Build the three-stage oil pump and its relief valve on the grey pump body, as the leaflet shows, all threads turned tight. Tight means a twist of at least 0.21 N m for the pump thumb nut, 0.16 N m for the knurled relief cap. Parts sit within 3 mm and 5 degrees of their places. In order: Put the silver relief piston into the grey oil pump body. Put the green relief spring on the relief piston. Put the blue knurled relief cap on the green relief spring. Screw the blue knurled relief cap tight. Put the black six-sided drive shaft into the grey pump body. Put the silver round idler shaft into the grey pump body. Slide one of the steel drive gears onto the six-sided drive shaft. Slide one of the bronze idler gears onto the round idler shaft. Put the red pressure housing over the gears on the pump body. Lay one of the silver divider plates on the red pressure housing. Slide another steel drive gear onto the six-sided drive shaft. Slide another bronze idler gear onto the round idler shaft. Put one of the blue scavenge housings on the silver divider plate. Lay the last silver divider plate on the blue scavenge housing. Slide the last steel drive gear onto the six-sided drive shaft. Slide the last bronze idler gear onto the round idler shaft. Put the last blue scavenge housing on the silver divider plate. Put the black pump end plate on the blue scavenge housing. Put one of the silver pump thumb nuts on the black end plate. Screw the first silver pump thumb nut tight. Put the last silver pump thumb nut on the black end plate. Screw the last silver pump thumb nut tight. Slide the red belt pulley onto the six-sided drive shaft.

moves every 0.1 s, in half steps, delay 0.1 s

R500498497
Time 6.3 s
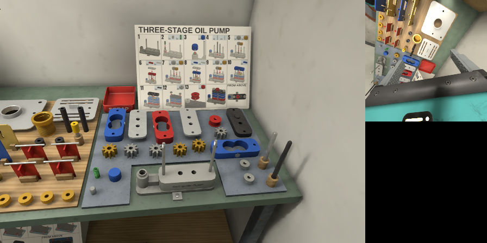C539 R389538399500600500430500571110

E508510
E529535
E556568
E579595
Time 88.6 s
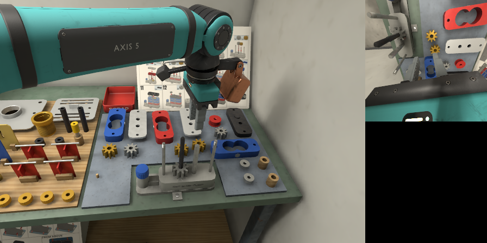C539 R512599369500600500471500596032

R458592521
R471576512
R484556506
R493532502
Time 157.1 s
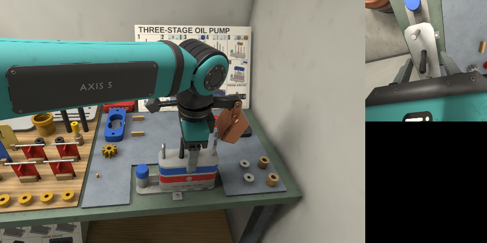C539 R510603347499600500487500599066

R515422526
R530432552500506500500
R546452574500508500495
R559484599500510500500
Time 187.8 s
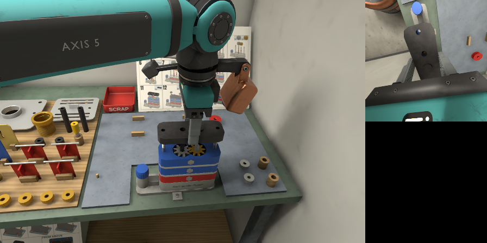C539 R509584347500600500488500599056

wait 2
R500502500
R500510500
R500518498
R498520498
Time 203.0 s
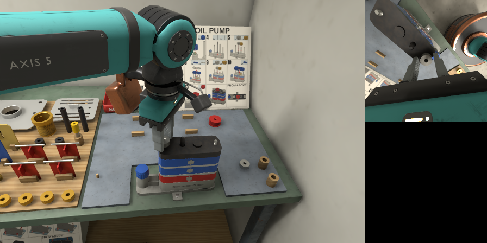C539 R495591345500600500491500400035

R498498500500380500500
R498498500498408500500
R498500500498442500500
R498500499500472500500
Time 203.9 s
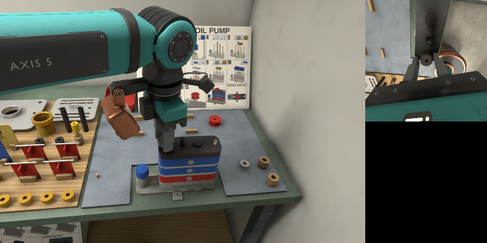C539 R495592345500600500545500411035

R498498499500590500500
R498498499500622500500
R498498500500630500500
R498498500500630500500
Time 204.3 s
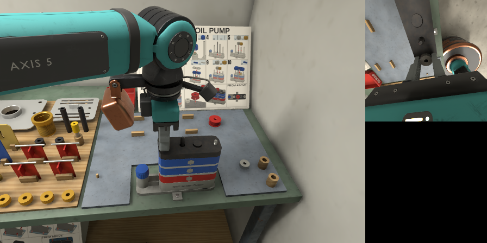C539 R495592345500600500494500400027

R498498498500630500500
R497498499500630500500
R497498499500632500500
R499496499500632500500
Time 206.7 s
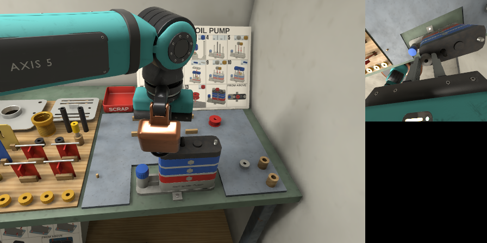C539 R495592345500600500598500479026

R497496499500576500500
R497496499500520500510
R497496499500452500509
R499496498500402500500
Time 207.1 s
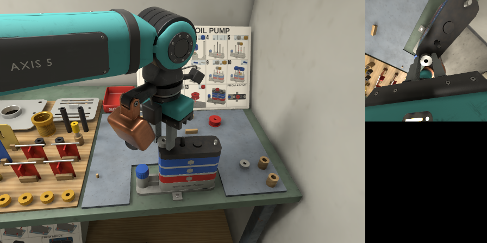C539 R494592345500600500586500449036

R499498498500374500500
R499498498500368500500
R498498500500368500500
R498498500500368500500
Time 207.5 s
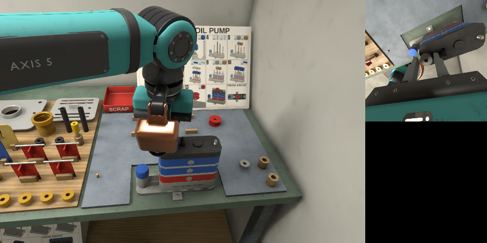C539 R495592345500600500599500516036

R498498499500368500500
R498498499500368500500
R498498499501368498500
R499498498502368499500
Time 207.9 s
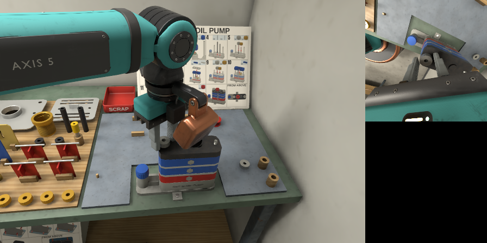C539 R495592345499600500556501583036

R499498498500368500500
R498498499500368500500
R498498498500368500500
R498496498500368500500
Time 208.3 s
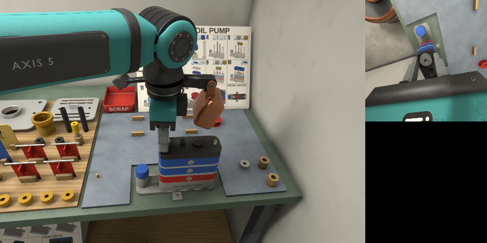C539 R495592345500600499478500598036

R499496497500368500500
R498498499500370500500
R499498499501370501500
R499498498501368502500
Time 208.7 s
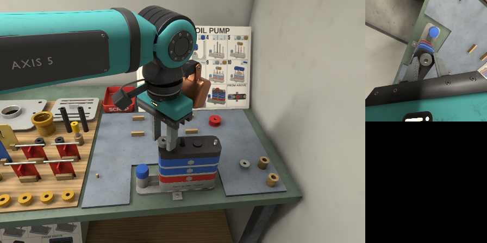C539 R494592345500600499414501551036

R499498498500368500500
R500498498500368500500
R498498500500368500500
R498498500500368500500
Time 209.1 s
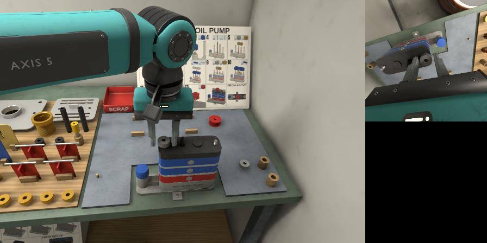C539 R495592345500600500404500472036

R498498499500368500500
R498498499500368500500
R499498499499368501500
R499498498498368501500
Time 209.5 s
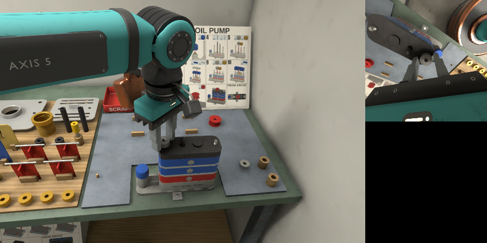C539 R495592345501600500455500411036

R499498498498368501500
R498498498500372500500
R498498500500406500500
R498498500500450500500
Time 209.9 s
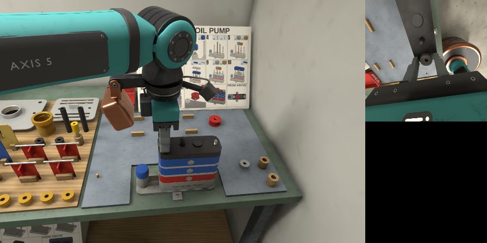C539 R495592345500600500533500406036

hold
hold
R498496499500500500500
hold
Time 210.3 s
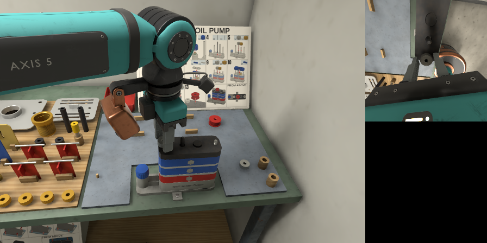C539 R495592345500600500545500411036

R498498499500504500482
R499498497500536500500
R498498499500580500500
R498498499500614500500
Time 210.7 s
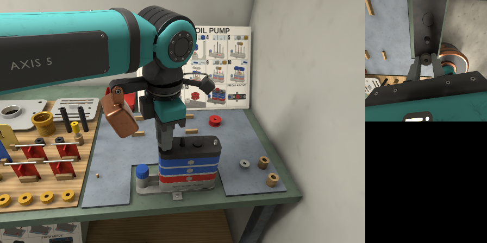C539 R495591345500600500527500404025

R498498499500628500500
R498498500500630500500
R498498500500630500500
R497498499500630500500
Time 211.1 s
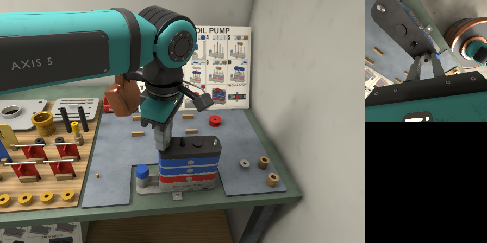C539 R495592345500600500450500414025

R497498499502632499500
R497498500501632499500
R498498499501632498500
R498498499501630498500
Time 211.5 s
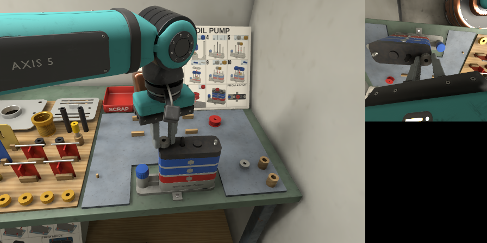C539 R495592345500600500401500487025

R498498500500630498500
R498498500500630498500
R498498500500630498500
R497498499499630498500
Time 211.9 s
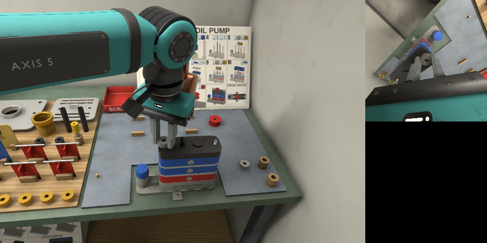C539 R495592345500600500416500555025

R497498499499632498500
R499498499499632499500
R498498499500630500500
R498498499500630500500
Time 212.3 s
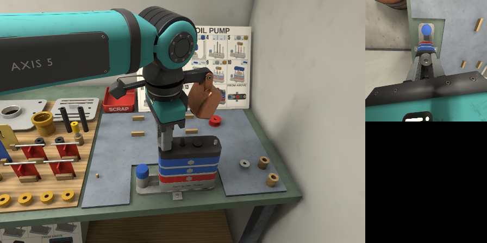C539 R495592345500600500492500600025

R498498500500630500500
R498496500500632500500
R498496498500630500500
R497496499500630500500
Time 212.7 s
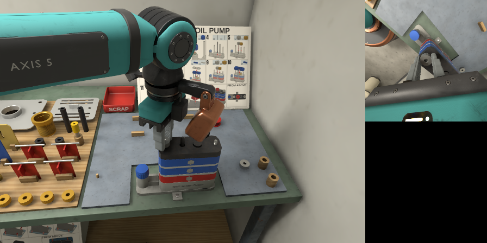C539 R495592345500600500559500581025

R497496500500630500500
R499496499500632500500
R498496499500632500500
R498496499500630500500
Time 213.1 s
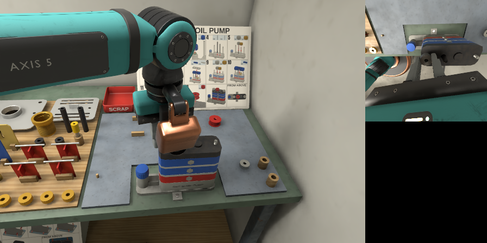C539 R495592345500600500600500503025

R498496500500630500500
R498496500500618500500
R498496499500584500500
R497496499500534500510
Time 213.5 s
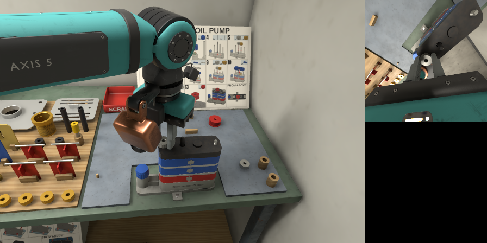C539 R495592345500600500582500442026

R497496499500464500500
R497496500500410500500
R499498498500378500500
R499498498500370500500
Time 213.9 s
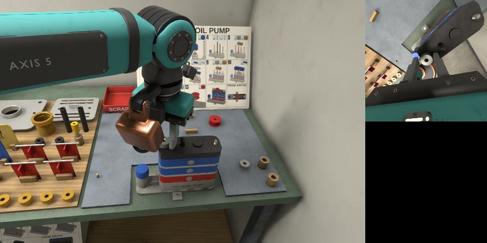C539 R494591345500600500598500481035

R500498498500368500500
R498498500500368500500
R498498500500368500500
R498498499500368500500
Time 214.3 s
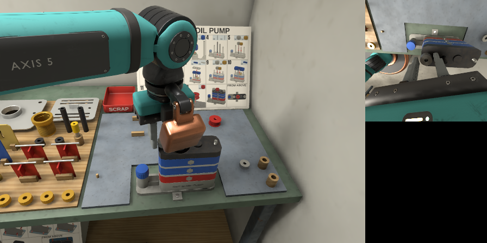C539 R495592345500600500575500566035

R498498499500368500500
R499498499501368499500
R499498498502368499500
R497498499502368499500
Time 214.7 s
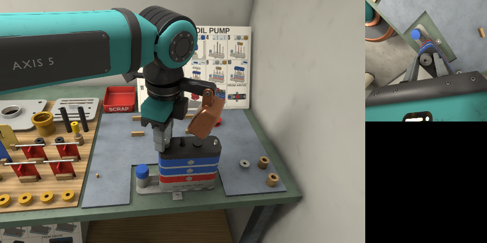C539 R495592345500600500503500600035

R498498498500368500500
R498498498500368500500
R499498498500368500500
R498498499500368500500
